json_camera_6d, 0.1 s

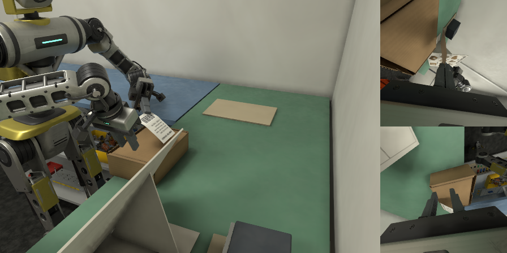R -160 44 733, 18 65 74, -90 -19 39, 30. L -137 -45 898, 27 63 -72, 34 -77 -54, 0. Base. Camera 511, 0 -90 -44
{"right": {"position": [-0.160, 0.044, 0.733], "rotation": [-0.395, 0.735, -0.551, -0.901, -0.194, 0.387], "gripper": 0.030}, "left": {"position": [-0.137, -0.045, 0.898], "rotation": [0.900, 0.101, 0.425, 0.342, -0.766, -0.544], "gripper": 0.000}, "base": [0.000, 0.000, 0.000]}

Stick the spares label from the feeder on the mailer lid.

{"right": {"position": [-0.160, 0.044, 0.734], "rotation": [-0.394, 0.735, -0.551, -0.902, -0.194, 0.387], "gripper": 0.030}, "left": {"position": [-0.140, -0.031, 0.901], "rotation": [0.900, 0.101, 0.424, 0.342, -0.766, -0.544], "gripper": 0.000}, "base": [0.000, 0.000, 0.000]}
